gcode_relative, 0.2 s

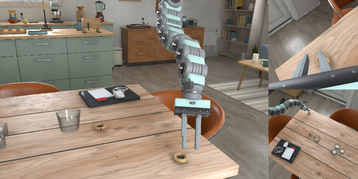R 765 140 59, 60 1 -80, 2 -100 0, 27. Base. Camera 1442 76 471, -93 -16 -33, -17 99 1

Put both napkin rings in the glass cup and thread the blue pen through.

G91 G1 X-2.3 Y-4.1 Z-14.1 A0.0 B0.0 C-0.6 S27.4
